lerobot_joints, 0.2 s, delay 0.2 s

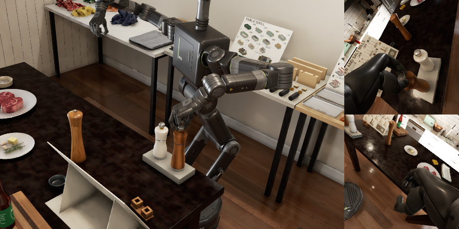R joints 86 86 -64 96 120 -84 -20, 371 -399 302, -16 19 -97, 76 64 0, 15, tips 17 26 107, 18 68 107, 6 44 74, -10 40 66, -21 39 60. L joints 59 112 -56 113 117 -54 -24, 319 471 237, 1 -1 -100, -91 41 -1, 13, tips 18 -32 124, 24 -58 125, 4 -62 124, -10 -42 56, -22 -42 51. Torso joints 384. Base. Camera 941 1566 1056, -40 -76 -52, -90 43 7
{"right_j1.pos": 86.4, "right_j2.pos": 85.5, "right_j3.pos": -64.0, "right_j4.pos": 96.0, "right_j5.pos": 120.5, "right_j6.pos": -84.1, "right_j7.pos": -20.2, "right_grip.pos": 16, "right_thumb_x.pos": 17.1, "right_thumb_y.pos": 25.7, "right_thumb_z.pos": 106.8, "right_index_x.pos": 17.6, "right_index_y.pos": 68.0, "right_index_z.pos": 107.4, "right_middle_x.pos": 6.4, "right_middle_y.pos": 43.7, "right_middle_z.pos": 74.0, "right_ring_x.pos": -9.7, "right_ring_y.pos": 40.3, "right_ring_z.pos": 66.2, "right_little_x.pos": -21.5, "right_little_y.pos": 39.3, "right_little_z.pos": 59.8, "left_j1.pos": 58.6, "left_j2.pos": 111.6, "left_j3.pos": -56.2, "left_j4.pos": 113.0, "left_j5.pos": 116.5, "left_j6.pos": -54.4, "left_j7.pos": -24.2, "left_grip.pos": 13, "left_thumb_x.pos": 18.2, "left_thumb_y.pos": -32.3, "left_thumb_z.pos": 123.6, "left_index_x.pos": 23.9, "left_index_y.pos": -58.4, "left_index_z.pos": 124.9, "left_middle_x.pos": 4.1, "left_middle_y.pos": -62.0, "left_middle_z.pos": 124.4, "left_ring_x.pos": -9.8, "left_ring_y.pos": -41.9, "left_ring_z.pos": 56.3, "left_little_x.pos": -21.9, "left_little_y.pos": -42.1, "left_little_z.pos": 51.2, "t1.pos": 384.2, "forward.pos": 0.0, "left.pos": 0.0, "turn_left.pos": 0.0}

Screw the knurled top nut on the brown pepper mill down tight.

{"right_j1.pos": 86.4, "right_j2.pos": 85.5, "right_j3.pos": -64.0, "right_j4.pos": 96.0, "right_j5.pos": 120.4, "right_j6.pos": -84.1, "right_j7.pos": -20.2, "right_grip.pos": 16, "right_thumb_x.pos": 17.2, "right_thumb_y.pos": 25.7, "right_thumb_z.pos": 106.9, "right_index_x.pos": 17.6, "right_index_y.pos": 68.1, "right_index_z.pos": 107.4, "right_middle_x.pos": 6.4, "right_middle_y.pos": 43.8, "right_middle_z.pos": 73.8, "right_ring_x.pos": -9.6, "right_ring_y.pos": 40.3, "right_ring_z.pos": 66.3, "right_little_x.pos": -21.2, "right_little_y.pos": 39.4, "right_little_z.pos": 59.4, "left_j1.pos": 58.5, "left_j2.pos": 111.2, "left_j3.pos": -56.0, "left_j4.pos": 112.4, "left_j5.pos": 116.6, "left_j6.pos": -55.3, "left_j7.pos": -25.2, "left_grip.pos": 0, "left_thumb_x.pos": 14.7, "left_thumb_y.pos": -63.9, "left_thumb_z.pos": 109.5, "left_index_x.pos": 20.6, "left_index_y.pos": -44.3, "left_index_z.pos": 119.1, "left_middle_x.pos": 5.2, "left_middle_y.pos": -46.1, "left_middle_z.pos": 117.0, "left_ring_x.pos": -10.8, "left_ring_y.pos": -42.7, "left_ring_z.pos": 55.5, "left_little_x.pos": -21.4, "left_little_y.pos": -41.3, "left_little_z.pos": 51.7, "t1.pos": 384.2, "forward.pos": 0.0, "left.pos": -0.1, "turn_left.pos": 0.0}
